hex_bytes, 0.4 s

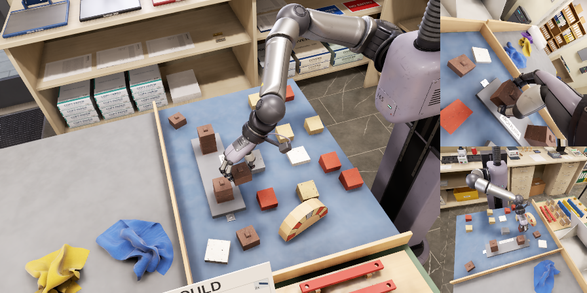R -20 734 583, 1 100 1, -94 1 -35, 43, tips 12 11 104, 20 66 105, 5 66 105, -9 36 47. Base. Camera 868, -7 73 68, 100 10 0

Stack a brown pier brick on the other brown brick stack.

70699E8B97FE81687EA77800800800800800800800800800800800800800800800
